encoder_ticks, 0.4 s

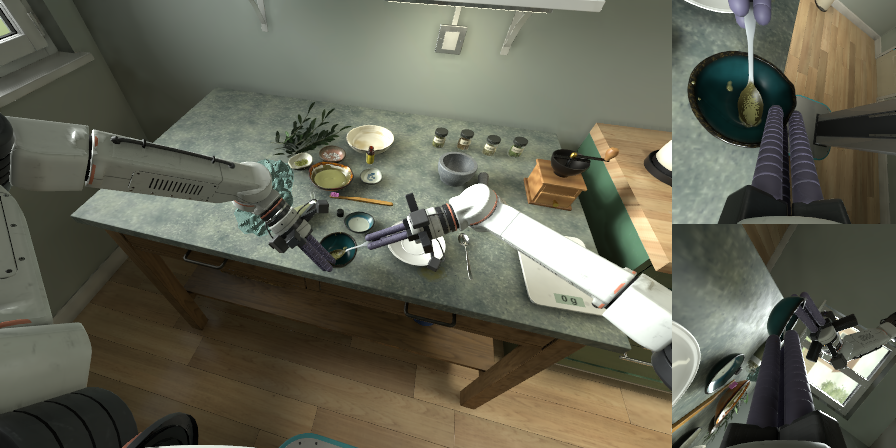R joints 68 35 98 84 121 72 -89, 571 55 78, -32 86 -39, -94 -23 26, 8. L joints 118 53 35 110 -8 -51 141, 503 143 49, -16 -71 -68, -78 -33 53, 10. Torso joints 751. Camera 132 21 645, 63 17 -76, 26 -96 0
2821,2448,3158,3009,3419,2862,1037,8,3394,2654,2445,3298,1952,1472,3651,10,751

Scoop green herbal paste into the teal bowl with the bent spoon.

2821,2448,3158,3009,3419,2862,1037,0,3395,2655,2446,3298,1952,1473,3650,0,751
